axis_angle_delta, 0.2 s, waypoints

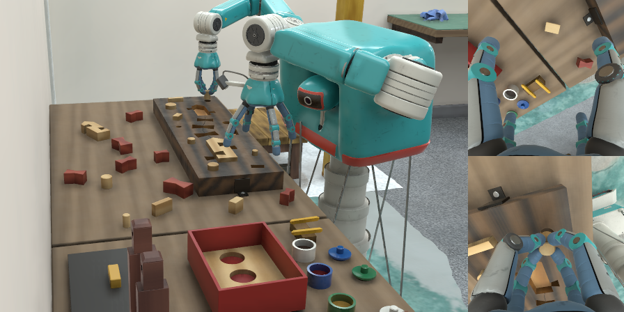R 256 -458 81, 0 1 -100, -40 92 1, 13, tips 0 -10 122, 12 0 122, 0 17 122, -15 0 122. L 417 282 183, 0 0 -100, 0 -100 0, 126, tips 0 73 123, 73 0 123, 0 -73 123, -73 0 123. Base. Camera 938 1355 599, -37 -86 -36, -92 39 3

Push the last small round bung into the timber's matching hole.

right position: 0.0 0.0 -1.4; rotation: -0.67 0.38 0.63 1.0; gripper: 0.0; thumb: -0.1 2.0 -1.3; index: -2.8 0.3 -2.1; middle: -0.3 -3.5 -2.7; ring: 3.3 0.3 -2.6
left position: 0.0 0.0 0.0; rotation: 0.96 0.25 -0.11 0.2
base: 0.0 0.0 0.0
